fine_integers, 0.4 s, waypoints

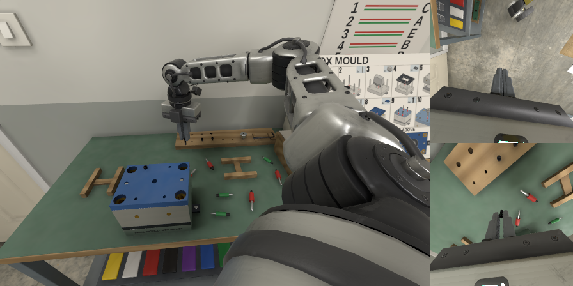R 465 -410 107, 0 0 -100, -95 -31 0, 9. L 336 260 222, 1 0 -100, -71 70 -1, 0. Base. Head -54 36. Camera 91 -71 444, 47 -65 -59, -81 -59 0
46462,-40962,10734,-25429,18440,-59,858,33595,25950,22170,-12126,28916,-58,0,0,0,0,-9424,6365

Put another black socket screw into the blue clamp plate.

40711,-31177,15690,-28798,12592,-1,39,33596,25952,22173,-12122,28911,-62,500,11,3,3,-9417,6365
